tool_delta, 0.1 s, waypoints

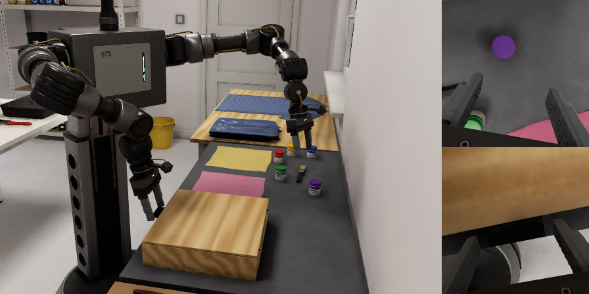R -181 611 1136, 25 97 -5, -18 0 -98, 80. L 310 522 1447, 20 97 -17, -64 0 -76, 70. Base. Camera 693, 1 34 94, 100 -2 0

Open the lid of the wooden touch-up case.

R500500503499500501500 L499500499 B500500500
